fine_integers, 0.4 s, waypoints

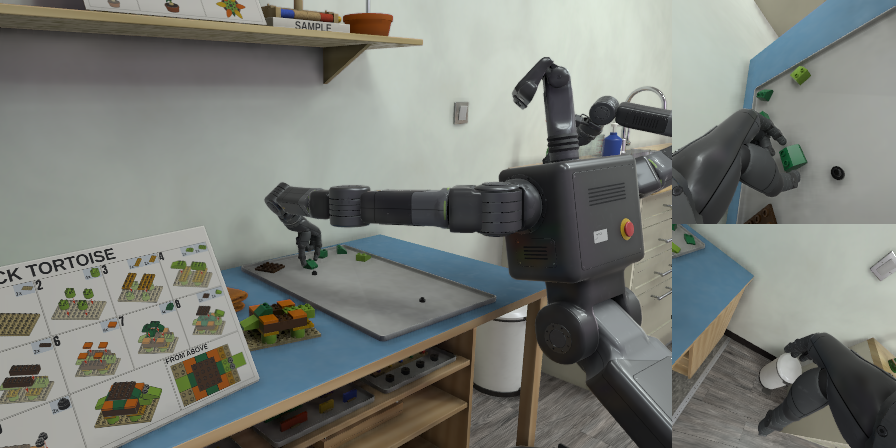R 322 -388 1002, 0 0 -100, 100 0 0, 96, tips 15 -12 123, 21 106 124, 4 106 125, -13 107 122, -28 104 102. L 684 279 770, 0 -1 -100, -34 94 -1, 26, tips 15 -19 124, 15 -75 125, 6 -43 74, -10 -40 66, -22 -39 60. Base. Camera -657 1149 1254, 79 -57 -23, -58 -81 0
32178,-38810,100224,-22199,-22199,0,9600,1494,-1203,12307,2112,10564,12424,394,10632,12533,-1255,10668,12163,-2816,10435,10223,68403,27934,76968,5496,-30923,90,2561,1495,-1854,12444,1467,-7509,12530,644,-4321,7419,-973,-4031,6595,-2151,-3880,5980,0,0,0

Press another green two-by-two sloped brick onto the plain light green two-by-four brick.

32146,-38843,100231,-22209,-22208,-9,9600,1492,-1200,12307,2112,10562,12425,393,10631,12533,-1256,10666,12164,-2816,10434,10224,68433,27998,76646,5502,-30939,92,1516,1502,-2580,12446,1476,-6712,12533,644,-4352,7356,-981,-4081,6515,-2133,-3882,5991,-4,1,3
